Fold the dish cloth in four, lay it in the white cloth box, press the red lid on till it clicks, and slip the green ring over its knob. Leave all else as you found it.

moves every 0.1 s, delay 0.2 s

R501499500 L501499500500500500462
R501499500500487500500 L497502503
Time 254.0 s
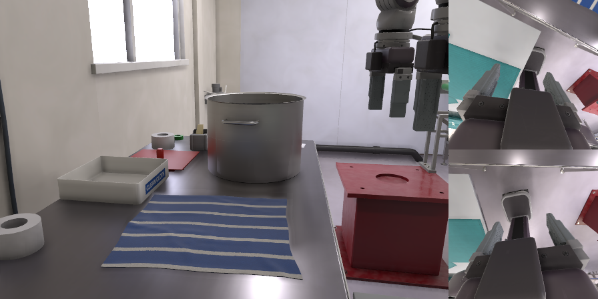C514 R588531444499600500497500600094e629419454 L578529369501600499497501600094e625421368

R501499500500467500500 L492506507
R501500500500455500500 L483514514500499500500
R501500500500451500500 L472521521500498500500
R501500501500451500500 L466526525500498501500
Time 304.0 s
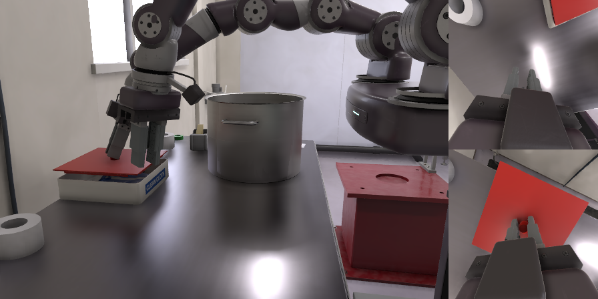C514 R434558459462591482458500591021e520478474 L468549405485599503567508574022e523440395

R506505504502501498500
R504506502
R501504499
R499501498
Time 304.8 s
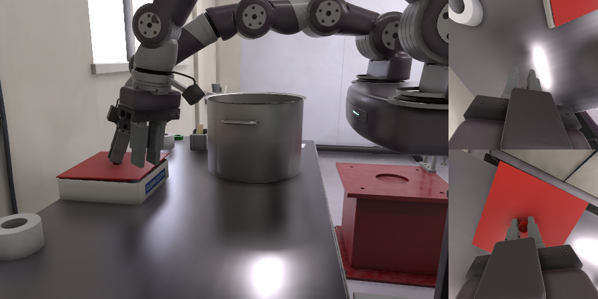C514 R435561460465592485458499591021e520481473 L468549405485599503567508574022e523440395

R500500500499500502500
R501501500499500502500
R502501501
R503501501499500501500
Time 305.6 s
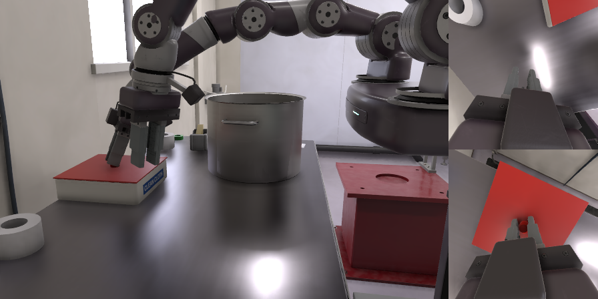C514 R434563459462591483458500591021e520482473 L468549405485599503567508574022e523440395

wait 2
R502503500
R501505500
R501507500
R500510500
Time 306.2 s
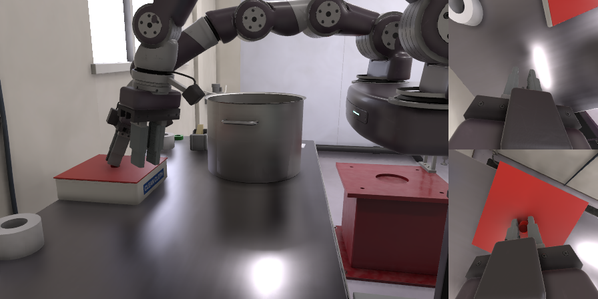C514 R434563460462591483458500591021e520483474 L469549405485599503567508574022e523440395

R499512500
R500514499
hold
hold
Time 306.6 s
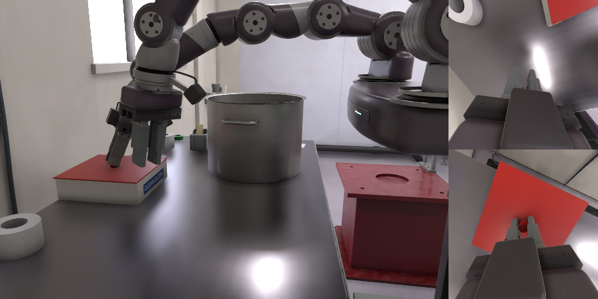C514 R434563459462591483458500591021e519485474 L469549405485599503567508574022e523440395

R500510500
R500507500
R501503500
R501499500
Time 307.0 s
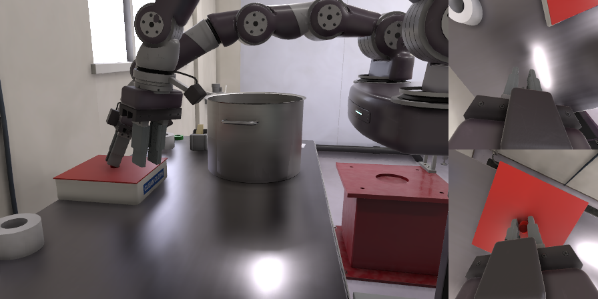C514 R434563459462591483458500591021e519485474 L469549405485599503567508574022e523440395

R502495501
R503492501
hold
hold
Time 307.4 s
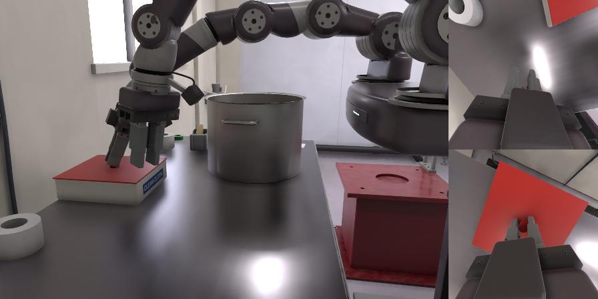C514 R434563460462591483458500591021e520483474 L468549405485599503567508574022e523440395

hold
R501497500
hold
hold
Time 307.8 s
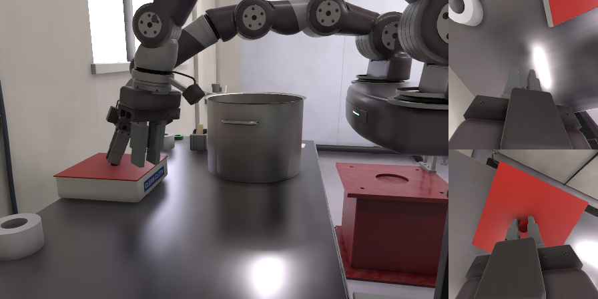C514 R434561460462591483458500591021e520482474 L469549405485599503567508574022e523440395

hold
R502499500
R502500500
R502501500
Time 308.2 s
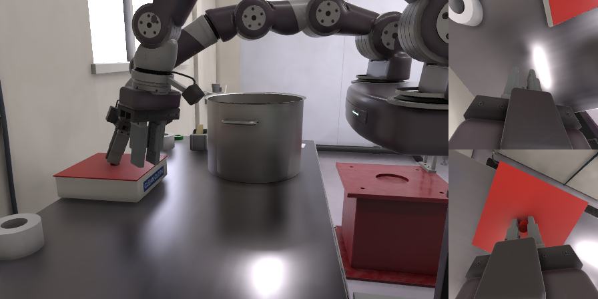C514 R434561460462591483458500591021e520482474 L468549405485599503567508574022e523440395

R502502500500500501529
hold
hold
hold
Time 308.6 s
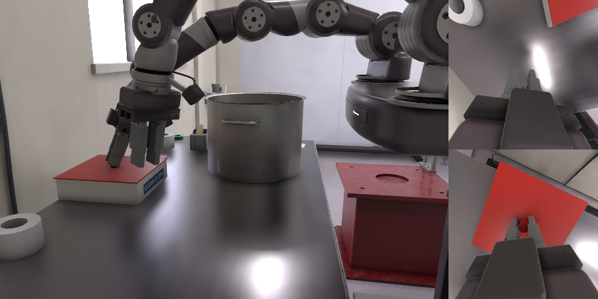C514 R434563460461591483458499591039e520482473 L468549405485599503567508574022e523440395

R502498501
R504492502
R508484504500500499508
R515474510500500498500
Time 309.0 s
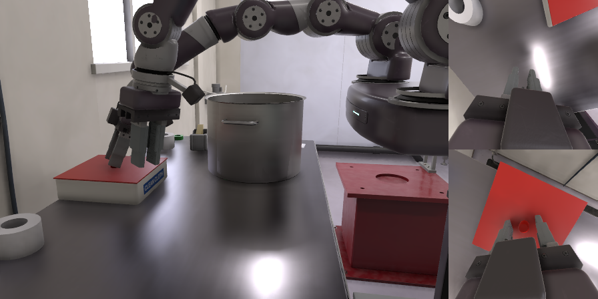C514 R434562460461591483458499591050e520482474 L468549405485599503567508574022e523440395

R520468518501501496500
R523472530502504493500
R525481542502506489500
R525488548502506488500
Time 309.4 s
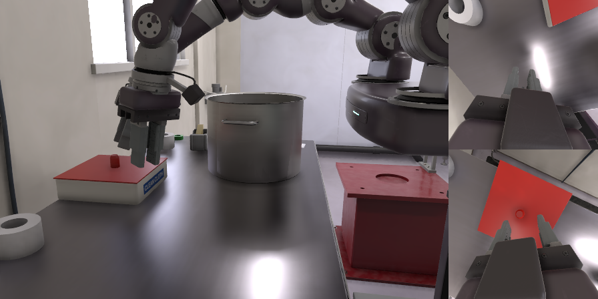C514 R440551466464592484460500591058e523470476 L469549405485599503567508574022e523440395

R524492551502507489500
R525494551502507490500
R525494550502508491500
R524495550502508493500
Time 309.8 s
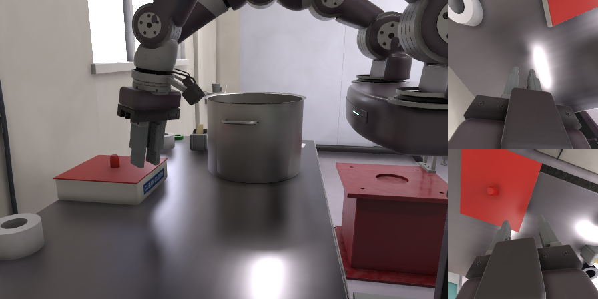C514 R450547487478597490469503595058e526462485 L468549405485599503567508574022e523440395

R524497551501508494500
R524499551501508496500
R523499550501508497500
R523500550500509498500
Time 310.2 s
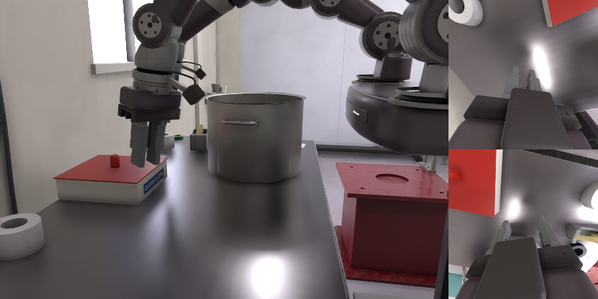C514 R460545509486599493481504598058e528460495 L469549405485599503567508574022e523440395

R522501550500509499500
R522502549501508501500
R522502549501508502500
R522503549501509503500
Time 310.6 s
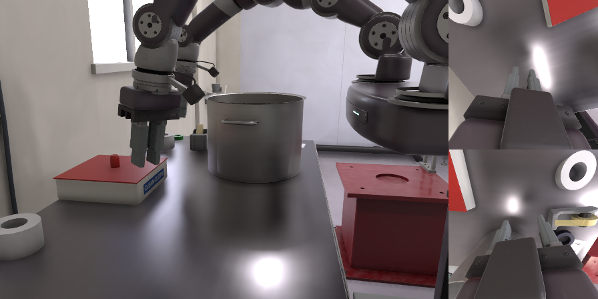C514 R469545531487599495494504600058e533459506 L469549405485599503567508574022e523440395

R521504549502509504500
R520505549502508506500
R519506549502508507500
R520507549503508508500
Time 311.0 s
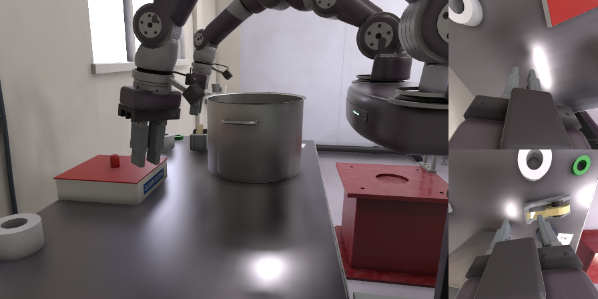C514 R477547553481598498506503600058e539460518 L469549405485599503567508574022e523440395

R520508549504509509500
R519508548504509510500
R517508545504507510500
R513506534504506508500
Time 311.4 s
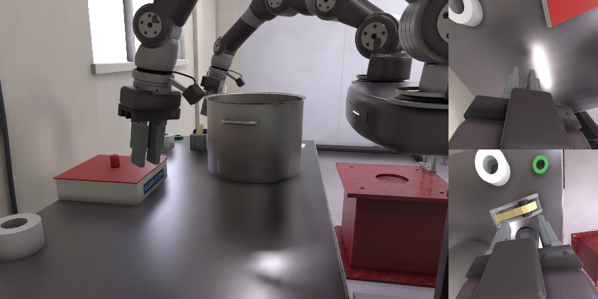C514 R485551575469595504518502598058e546463528 L469549405485599503567508574022e523440395

R509504521503504506500
R504500510
hold
hold
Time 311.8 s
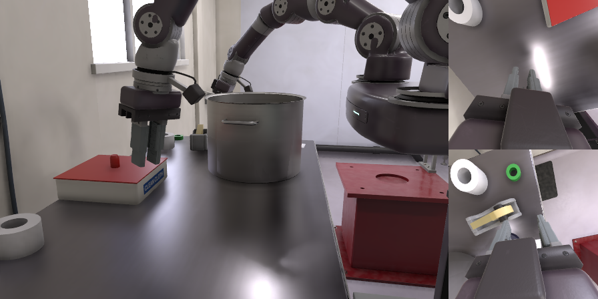C514 R490554588459591510525500597058e552468535 L469549405485599503567508574022e523440395

hold
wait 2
R500499497
R500499496
hold
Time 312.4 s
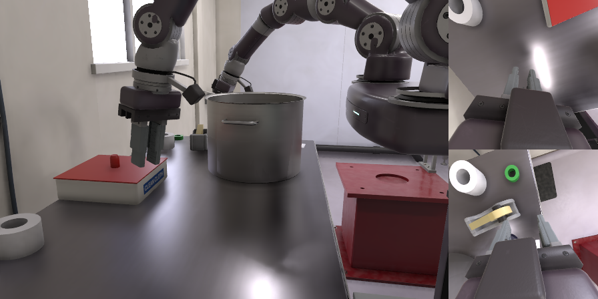C514 R490554589459591511525500597058e552468536 L469549405485599503567508574022e523440395

hold
hold
B500497503
B500487513
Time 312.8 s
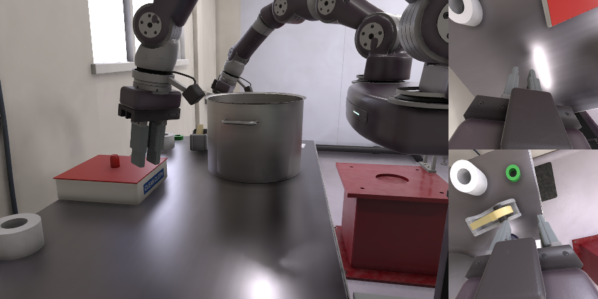C514 R490554588459591511525500597058e552468535 L469549405485599503567508574022e523440395

B499472527
B499459539
B499451546
B499448549
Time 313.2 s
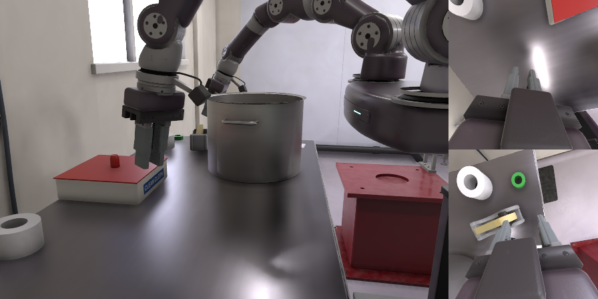C514 R482553588459591509520499598058e549468539 L471549404485599503562507578022e526440398

B499451546
B499461538
B500474526
B500489512
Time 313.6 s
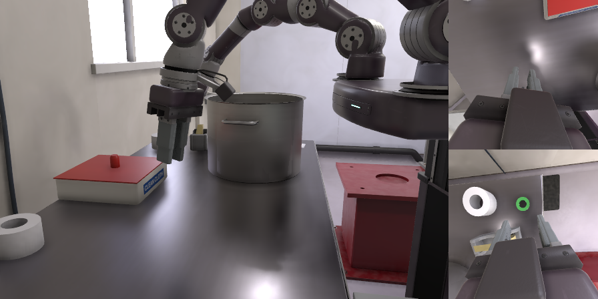C514 R465555593458591502506500600058e537468551 L480548410485599500551508586022e534440408

hold
hold
hold
hold
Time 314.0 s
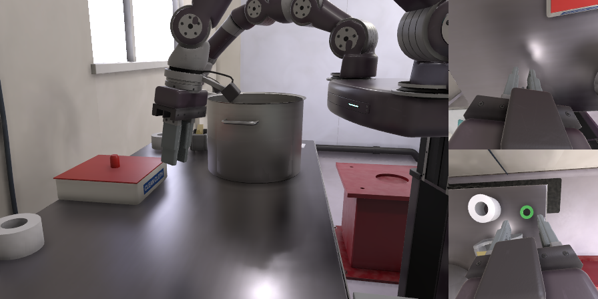C514 R460554591458591501503500600058e533467554 L481549408485599500548508588022e537440411

hold
hold
hold
hold
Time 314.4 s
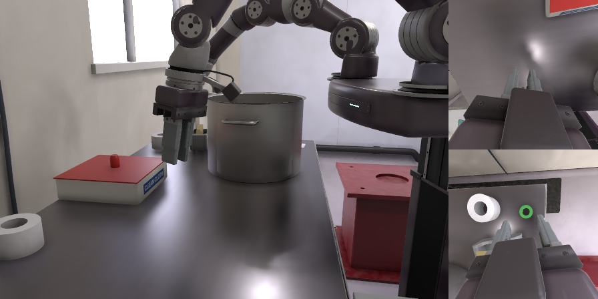C514 R460554592458591501503500600058e533468554 L481549409485599499548508587022e537440411

R500504499
R498511501 L501499500
R496520503500499500500
R493526503
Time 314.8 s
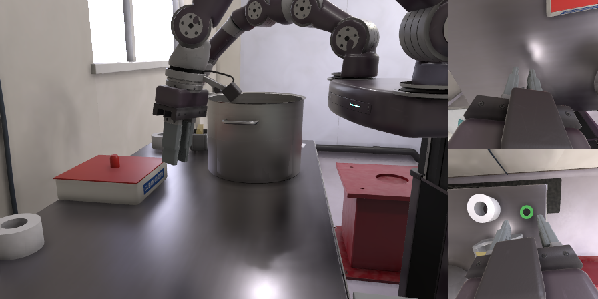C514 R460556591458591501503500600058e533469554 L481549409485599500548508587022e537440411

R492529503500499501500
R493529502501499501500
R494524502
R494518501
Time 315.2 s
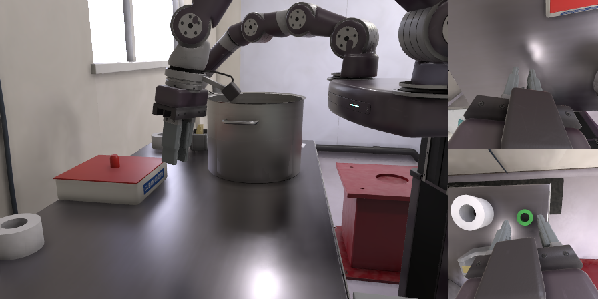C514 R457566593458591500501501600058e530481556 L481549409485599500548508587022e537440411

R495513500
R497509499
R499504499
R500500499500500500500
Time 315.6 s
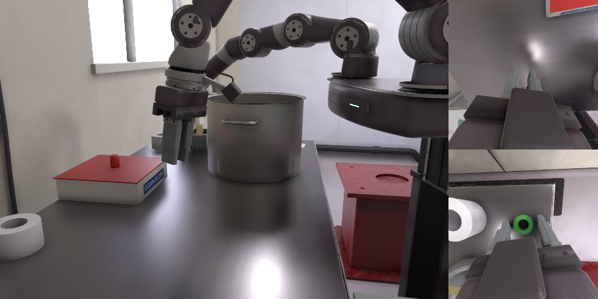C514 R454576594458591500501500600058e528492556 L481549409485599500548508587022e537440411

hold
R502499499500500500460
R501499499500500501460
R501498499500500501460
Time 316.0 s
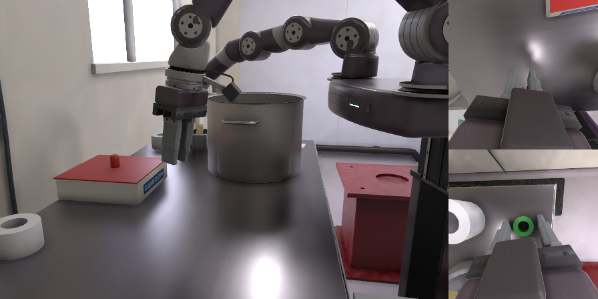C514 R453577594458591500501500600058e528495556 L481549409485599500548508587022e537440411

R502498499500500500490
R502499499500500500490
R501499499500500500490
hold
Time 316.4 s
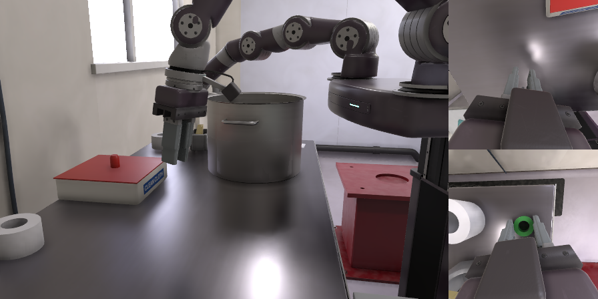C514 R453577594458591500501500600041e528494557 L481549409485599500548508587022e537440411

hold
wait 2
R501490499
R501480499
R501468498
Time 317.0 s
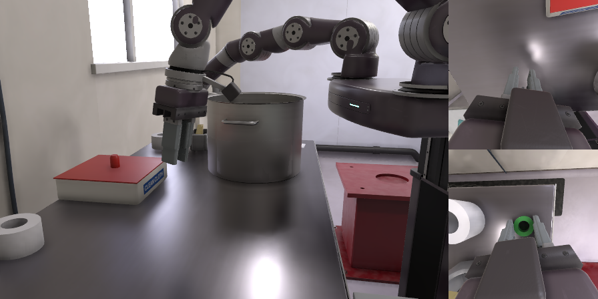C514 R453577594458591500501500600041e528495557 L481549409485599500548508587022e537440411

R501460496
R500457489500499500500
R499461479500498499500
R496471465500497499500
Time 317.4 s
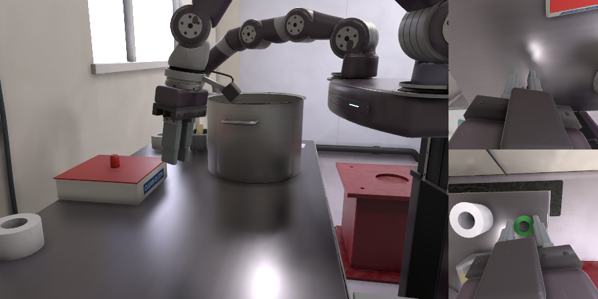C514 R453565594457590501501500600041e529484556 L481549409485599500548508587022e537440411

R494481453500497499500
R493488448500496499500
R493490447500496499500
R493492446499496499500
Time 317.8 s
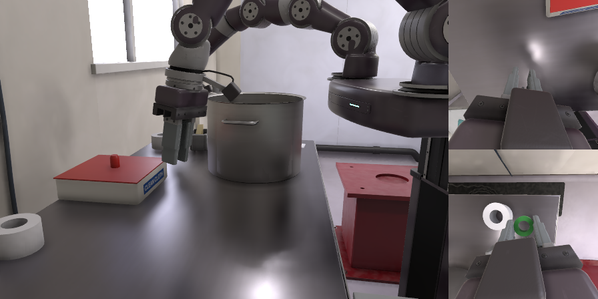C514 R451552580458591500498499600041e528468548 L481549409485599499548508587022e537440411

R493493447499496500500
R494494446499496500500
R493494446500496500500
R493495447500496500500
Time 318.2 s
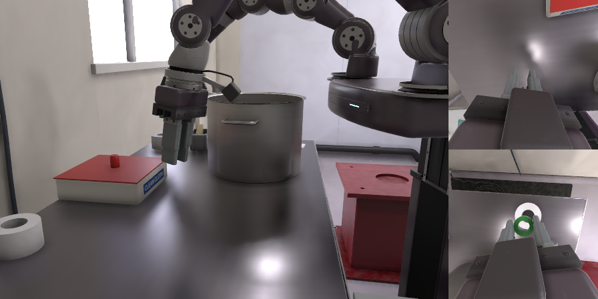C514 R448549557459591497492499600041e526460536 L481549409485599500548508587022e537440411

R493496447500496500500
R493496447499496500500
R493497448499496500500
R493498448500496500500
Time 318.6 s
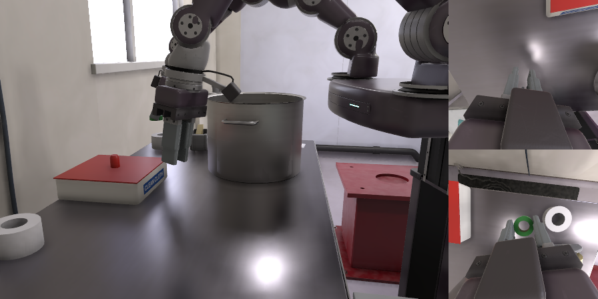C514 R445548534459591495487499599041e524456524 L481549409485599500548508587022e537440411

R493499448500497500500
R493499447499497500500
R493499447499496500500
R493500448500496501500
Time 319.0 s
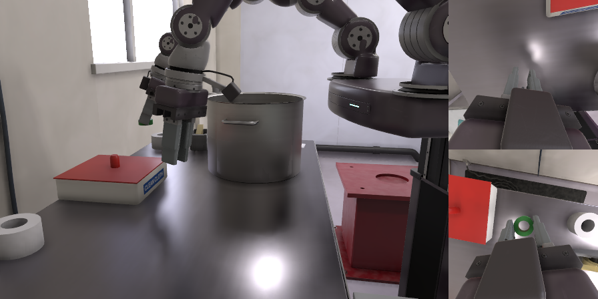C514 R441547511460591493482499598041e522456512 L481549409485599500548508587022e537440411

R493501448500496501500
R493501448499496501500
R493502448499497501500
R493503449499497501500
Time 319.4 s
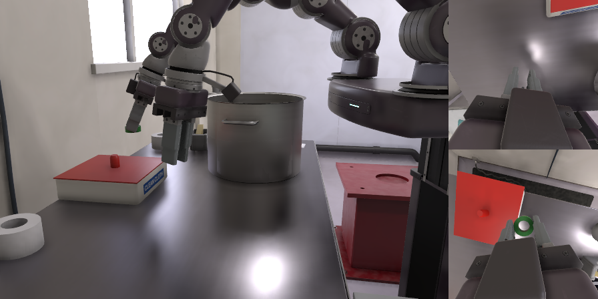C514 R438548488460591491476499597041e520460500 L481549409485599500548508587022e537440411

R494503452500496501500
R495502464
R497501477499498501500
R499500490
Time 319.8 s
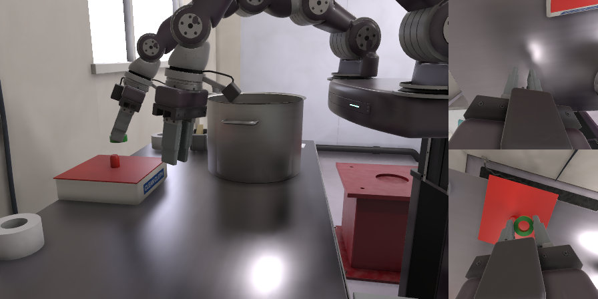C514 R435549465460591489471499596041e519468489 L481549408485599500548508587022e537440411

hold
hold
hold
hold
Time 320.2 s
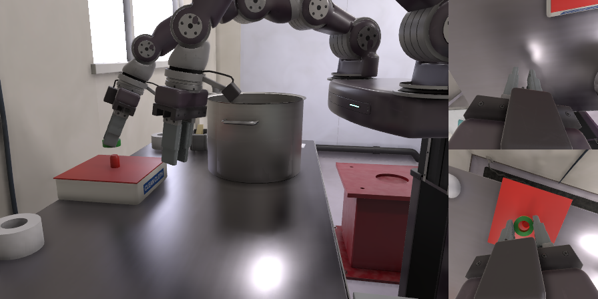C514 R434550459460591487470500595041e518471486 L481549408485599500548508587022e537440411

hold
R502499501
R502499502
hold
hold
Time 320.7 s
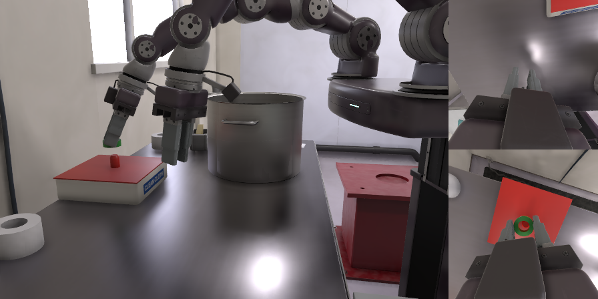C514 R434550459460591487470500595041e518471486 L481549408485599500548508587022e537440411

R501499501
hold
R501501501
R502507502
R502511502
R502512501
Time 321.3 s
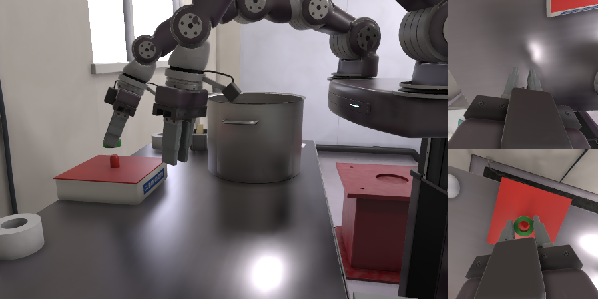C514 R434551459460591487470500595041e518471486 L481549408485599500548508587022e537440411

R502510501
R502508501
R502509501
R501512501
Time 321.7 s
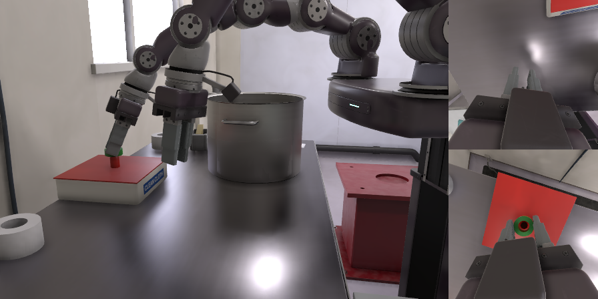C514 R434556460460591487470500595041e518474486 L481549408485599500548508587022e537440411

R501512500
R502512500
R502509501
hold
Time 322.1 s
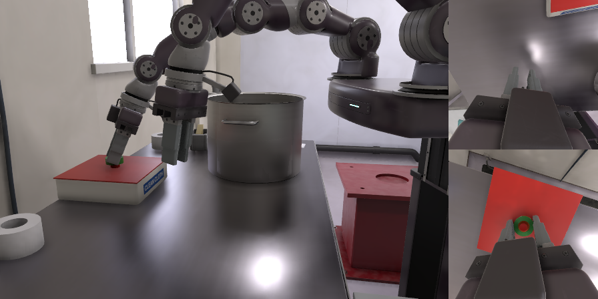C514 R434561460460591487470500595041e517478486 L481549408485599500548508587022e537440411

hold
R501499500500500500525
hold
hold
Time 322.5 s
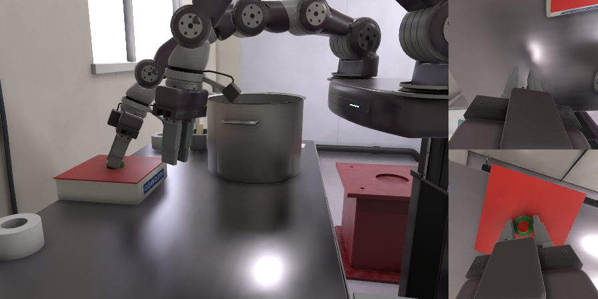C514 R434563460460591487470500595042e517480486 L481549408485599500548508587022e537440411

hold
R502498501
R504493502
R507485503
R513474504
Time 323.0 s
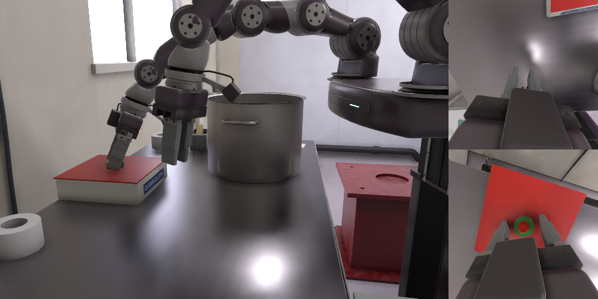C514 R434563460460591487470500595066e517480486 L481549408485599500548508587022e537440411

R516465504
R518461505
R518462505
R514469505
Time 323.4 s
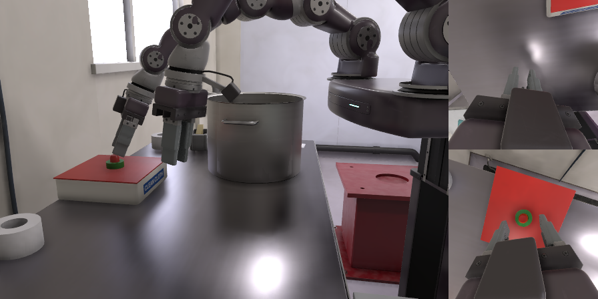C514 R439553461459590487470500595066e520467487 L481549408485599500548508587022e537440411

R510479503
R505488502
hold
hold
